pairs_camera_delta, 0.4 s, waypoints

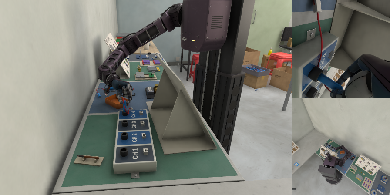R -91 18 849, 5 71 -71, 100 3 10, 3, tips 14 28 105, 13 50 105, 5 38 53, -8 36 47, -18 35 43. Base. Camera 460, 0 -91 -41

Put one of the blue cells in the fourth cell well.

position x=+0 y=+6 z=+4 rotation rx=+0.1 ry=+0.1 rz=+0.0 grip=-3 thumb thumb_x=+1 thumb_y=+10 thumb_z=-3 index index_x=+2 index_y=-10 index_z=-3 middle middle_x=+0 middle_y=+0 middle_z=+0 ring ring_x=-1 ring_y=+0 ring_z=-1 little little_x=+0 little_y=+0 little_z=+0 | base forward=+0 left=+0 turn_left=+0.0
